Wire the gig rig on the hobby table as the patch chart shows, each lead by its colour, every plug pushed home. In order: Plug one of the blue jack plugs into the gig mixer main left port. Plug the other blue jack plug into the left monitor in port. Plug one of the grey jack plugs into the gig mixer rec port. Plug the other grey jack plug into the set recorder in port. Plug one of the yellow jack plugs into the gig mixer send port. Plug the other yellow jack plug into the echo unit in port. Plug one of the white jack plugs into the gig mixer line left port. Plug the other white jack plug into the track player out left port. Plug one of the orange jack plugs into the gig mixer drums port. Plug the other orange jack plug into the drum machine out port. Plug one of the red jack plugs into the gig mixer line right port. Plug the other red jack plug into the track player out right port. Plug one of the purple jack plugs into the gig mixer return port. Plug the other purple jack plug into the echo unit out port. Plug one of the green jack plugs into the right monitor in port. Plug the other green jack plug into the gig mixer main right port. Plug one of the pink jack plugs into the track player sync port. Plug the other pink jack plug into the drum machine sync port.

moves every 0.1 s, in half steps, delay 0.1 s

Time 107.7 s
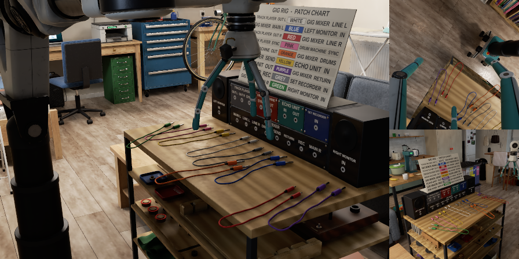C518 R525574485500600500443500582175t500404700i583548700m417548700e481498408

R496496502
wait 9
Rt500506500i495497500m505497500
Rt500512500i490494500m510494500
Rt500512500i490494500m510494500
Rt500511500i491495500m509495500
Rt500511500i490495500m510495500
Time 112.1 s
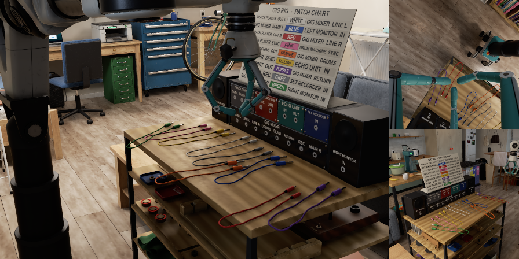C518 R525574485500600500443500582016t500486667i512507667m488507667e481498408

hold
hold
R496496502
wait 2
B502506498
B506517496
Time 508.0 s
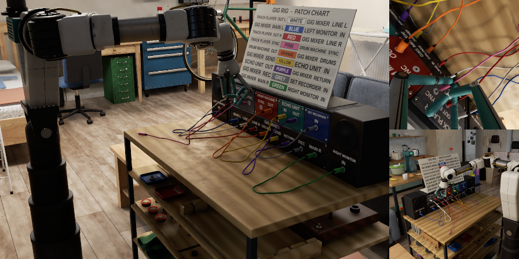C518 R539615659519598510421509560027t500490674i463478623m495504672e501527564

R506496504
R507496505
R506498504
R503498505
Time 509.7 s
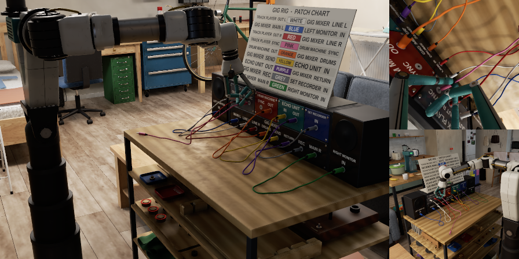C518 R541615660518598510421509560027t500491673i463478623m496506672e501528567

R500496500t500502492i541523539m497497494
R497494499t500495493i544526537m491500494
R494494496t500492495i535520523m489500495
R491490496t500494498i517510510m491501497
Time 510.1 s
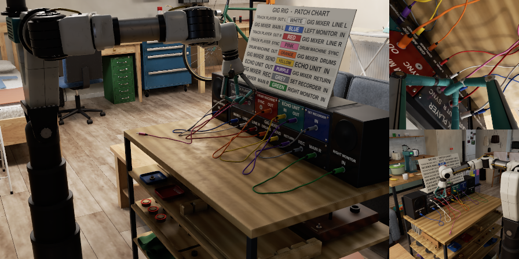C518 R541615660518598510421509560009t500487665i505503663m488506666e501527566

R489490497501500497500t500498501m498501501
R488492499504502491500t500500503m501501503
R490496503509504487500m503500503e504494478
R492502502510504484500i501500500m502500501
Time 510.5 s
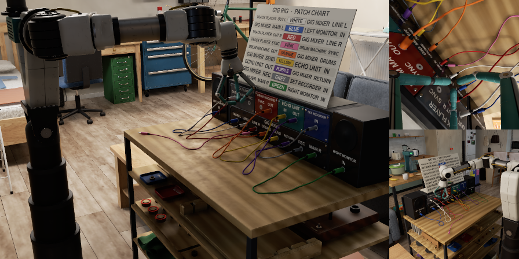C518 R540614660520597511421510561017t500485667i512507667m486507667e501527564

R495502503508504485500
R495502503506502490500
hold
R496498502
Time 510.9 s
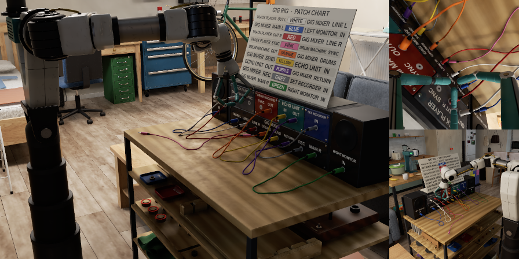C518 R541614660528595515423513563016t500485667i513507667m487507668e502526561

hold
hold
Ri493497503
Ri488494493
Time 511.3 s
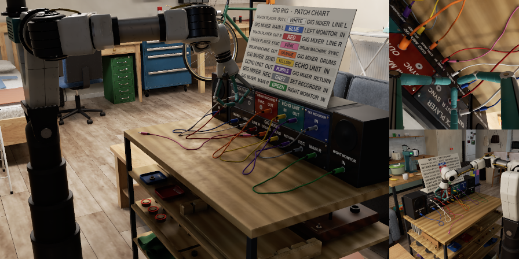C518 R540614660528595515423513563014t500485667i509505669m487507667e502526561

Ri488493492
Ri488493491
Ri489493490
Ri490494490
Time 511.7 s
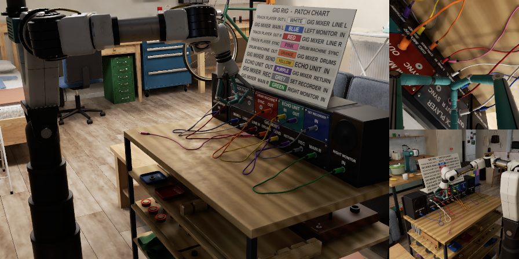C518 R540614660528595515423513563011t500485667i495497658m487507667e502526561

Ri490494489
Ri491495489
Ri491495489
Ri492496491
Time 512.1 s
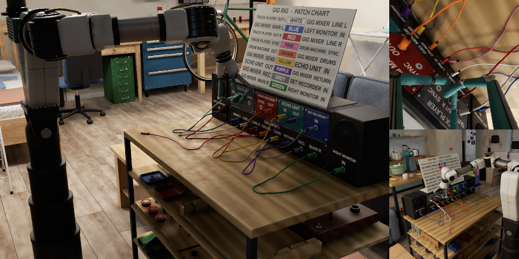C518 R540614660528595515423513563020t500485667i483490643m487507667e502526561

Ri493496493
Ri493496494
Ri493496494
Ri493496494
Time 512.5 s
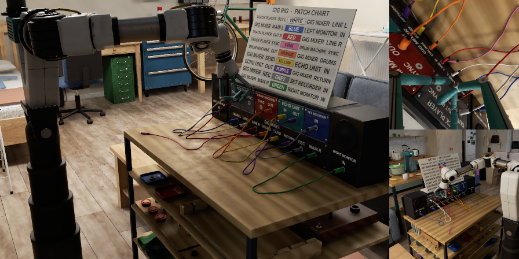C518 R540614660528595515423513563027t500485667i474485634m487507667e502526561

R498500501i497498497
R498502501500502500500i497498497
R499506503i497498497
R500510504
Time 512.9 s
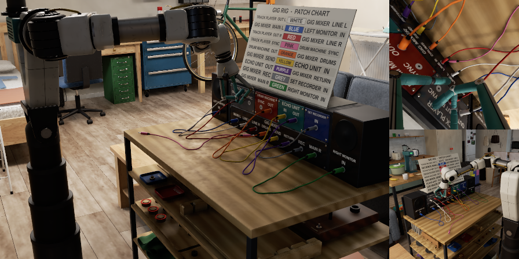C518 R541615660528595515424513563031t500485667i469482630m487507667e502527561

R502510504i497498497
R502508504i497498497
Ri497498497
R499500503i497499496
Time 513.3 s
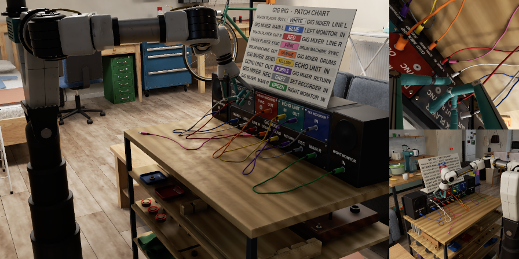C518 R541617661528595515424513563034t500485667i464479625m487507667e502528562

Ri497499496
hold
Ri499499499
hold
Rt500502502m503499502
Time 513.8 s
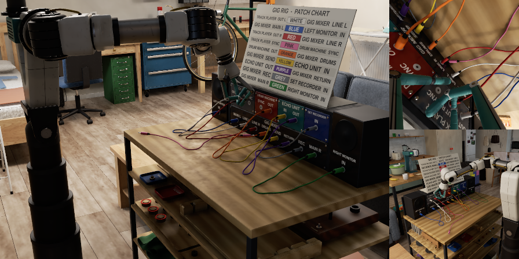C518 R542617661528595515424513563036t500485667i462478622m488507668e502528562

hold
Rt500502502m503498502
Rt500502502m503498502
Rt500502502
Rt500502502m503498501
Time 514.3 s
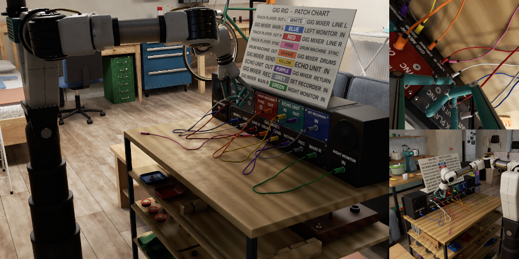C518 R542617661528595515424513563031t500488670i462478622m491505671e502528562

Rt500502502m504498500
Rt500502502m504498499
Rt500502502m504497499
Rt500502502m504497499
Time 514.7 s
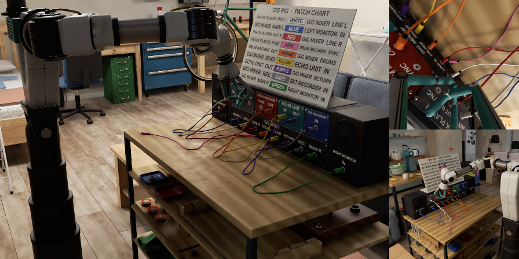C518 R542617661528595515424513563026t500491673i462478622m496503671e502528562

Rt500502502m504497499
Rt500502502m505497498
Rt500502502
Rt500502502m505497497
Rt500502502m505496497
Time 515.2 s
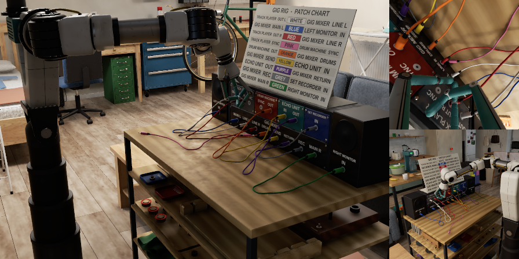C518 R542617661528595515424513563023t500492678i462478622m501501670e502528562

Rt500504490i536521543m496501498
Rt500497490i541524543m489505499
Rt500490494i543525533m485507500
R496496500t500494496i524514510
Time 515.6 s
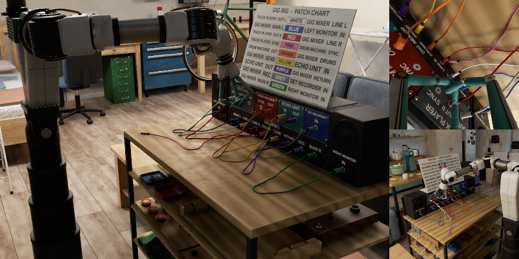C518 R542617661528595515424513563007t500486670i504502665m490506668e502528562

R493492499i513508505m495501499
R489488497
R482480491i502501501
R470470486
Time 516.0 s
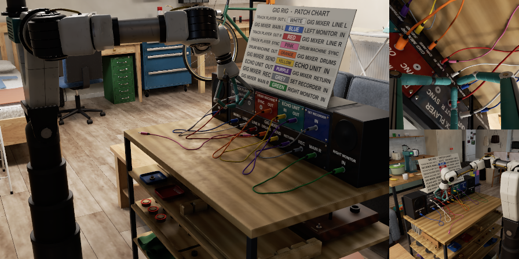C518 R540616661528595515424512563015t500486667i512507667m488507668e502527561

R456464480499498498500
R446460478499494498500
R438468480500486500500
R435480486500476500500e503484462
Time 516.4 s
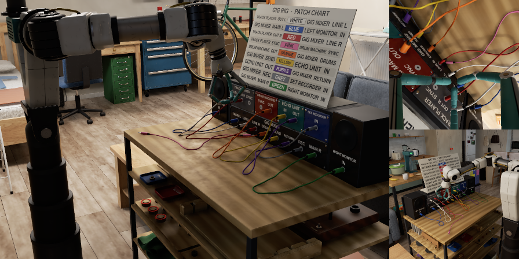C518 R532610657528595517421513560016t500486667i512507667m487507668e502524556

R434492493500464500500e502488468
R434502498500458500500
R433508501498454501500
R434508502498452501500
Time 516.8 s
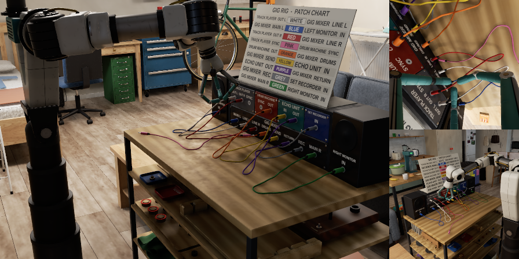C518 R522610657525594522411513543016t500486667i512507667m487507668e503523551

R435506504500452500500
R433506505500452500500
R434504507500452500500
R435500509501452502500
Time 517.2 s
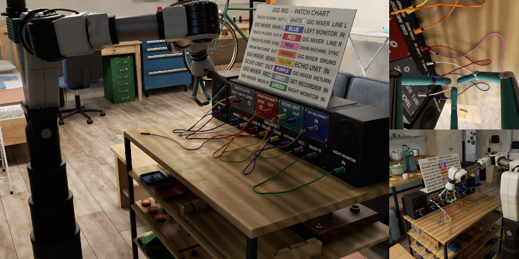C518 R510611658517595528402514514016t500486667i512507667m487507668e503523548

R435498509501452502500
R436498510500452500500
R434498511500452500500
R434498511500452500500e499492503
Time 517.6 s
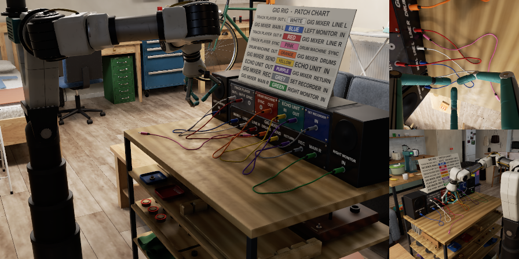C518 R500611660509595531402513488016t500486667i512507667m487507668e503524548

R434498511500452500500
R436498510500452500500
R436498510500452500500
R435498513498452501500
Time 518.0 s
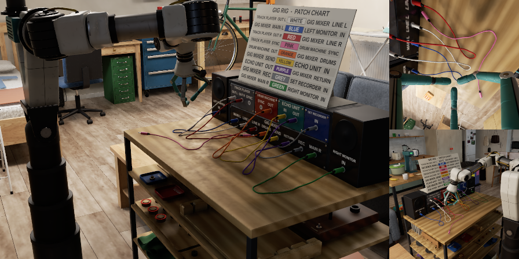C518 R490611661501595533407513465016t500486667i512507667m487507668e503522549

R435498513500452500500
R435498513500452500500
R435500513500454500500
R437500512500454500500
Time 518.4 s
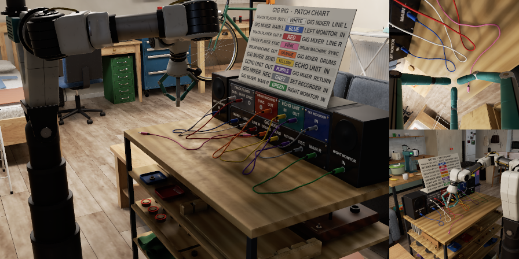C518 R478611663492595531422513439016t500486667i512507667m487507668e503523552

R437504512500452500500
R441512512500452500500e498506528
R447524511500452500500e498510530
R451536509500452500500
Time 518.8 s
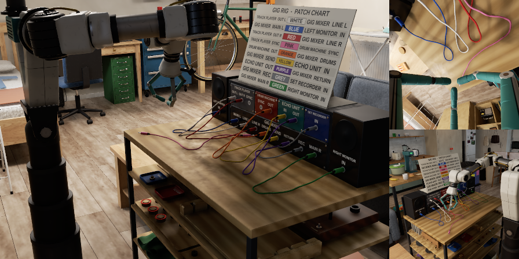C518 R469614665484595528441513420016t500486667i512507667m487507668e502523557

R455544509500452500500
R457546508500452500500
R456548507500452500500
R454548508500452500500
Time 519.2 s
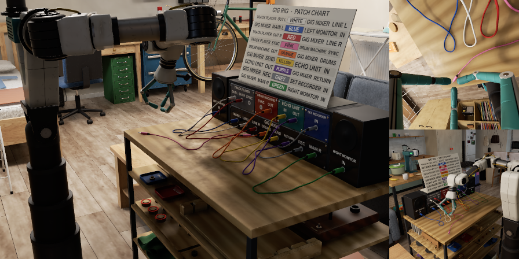C518 R462622665477595522465513407016t500486667i512507667m487507668e501528563

R455548509500452500500
R457546508500454500500
R462540508500460500500
R470530507500468500500e492516529
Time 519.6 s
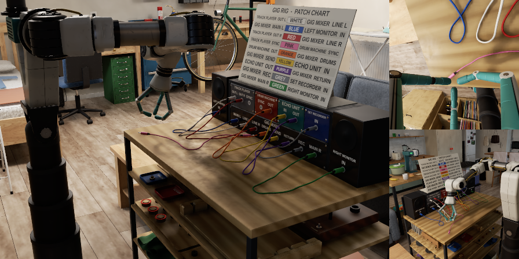C518 R455629666472595516489513401016t500486667i512507667m487507668e500533570

R479520504500480500500
R487510502500488500500
hold
hold
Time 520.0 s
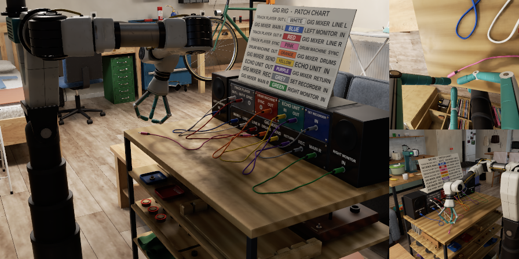C518 R453631667471595514496513401016t500486667i512507667m487507668e499534573

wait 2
Ri494496503
Ri488493493
Ri488493492
Ri488493491
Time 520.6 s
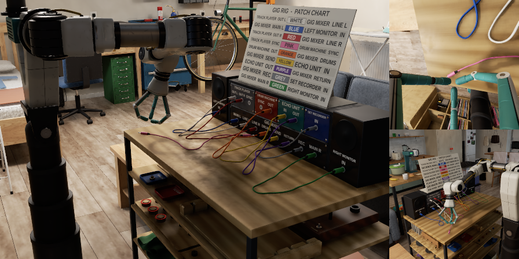C518 R453631666471595514496513401007t500486667i502501662m487507668e499535573

Ri489494490
Ri489494490
Ri490494490
Ri491495489
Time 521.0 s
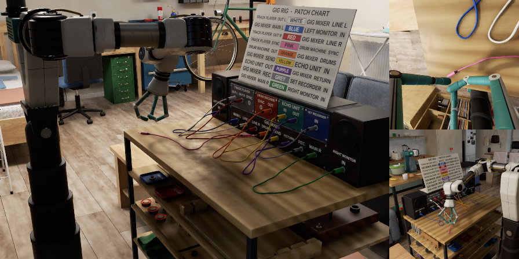C518 R453631666471595514496513401015t500486667i488493651m487507668e499534573

Ri491495489
Ri492496490
Ri493496492
Ri493496493
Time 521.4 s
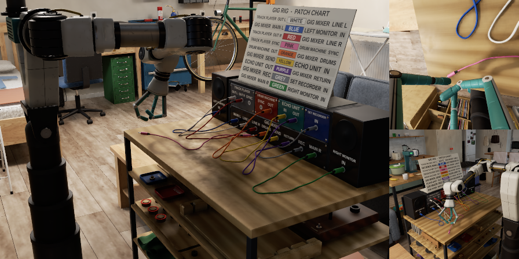C518 R453631666471595514496513401023t500486667i479488639m487507668e499534573

Ri493496494
Ri493496494
R498508501i497498498
R498526501i497498497
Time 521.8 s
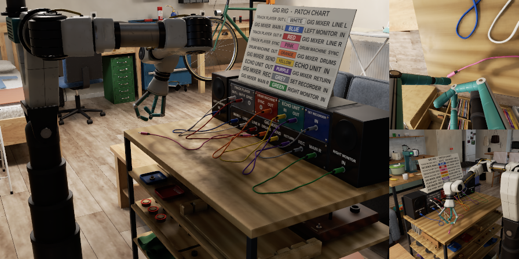C518 R453631666471595514496513401030t500486667i470483631m487507668e499535573

R496546500i497498497
R494562501
R492564502i497498497
R493556504i497498497
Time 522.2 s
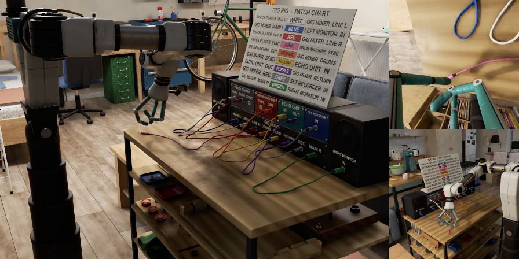C518 R453640666471595513496513401032t500486667i467481628m487507668e498540574

R492540502i497498497
R493524504i497499496
R493514504i498499497
hold
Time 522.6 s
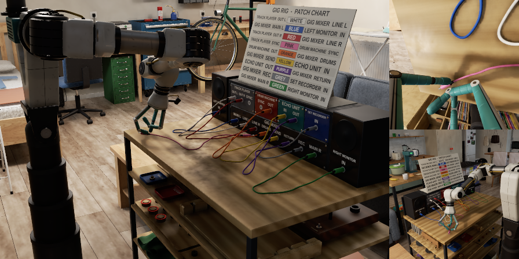C518 R452646667471595513496513401035t500486667i463479623m487507668e498544575

hold
hold
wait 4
Rt500502502m503498502
hold
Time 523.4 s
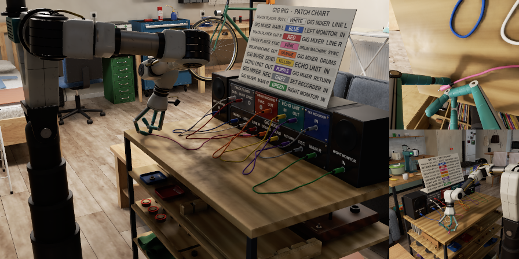C518 R452646667471595514496513401034t500486668i462478623m488507668e497544575

Rt500502502
Rt500502502m503499502
Rt500502502m503499502
Rt500502502m503498501
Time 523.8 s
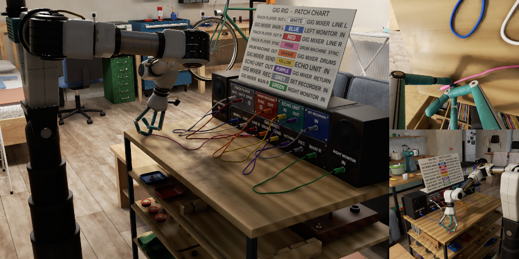C518 R452646667471595514496513401030t500489671i462478623m492505672e497544575

Rt500502502m504497500
Rt500502502m504497499
Rt500502502
Rt500502502m503497498
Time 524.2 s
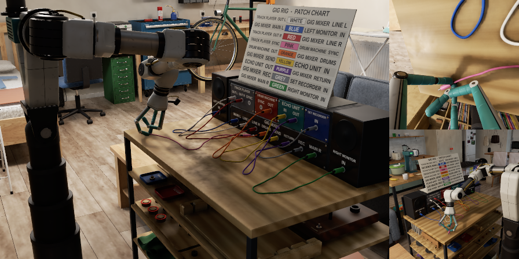C518 R452646667471595514496513401028t500490673i462478623m494505672e498544575

Rt500502502
hold
hold
Rm503496497
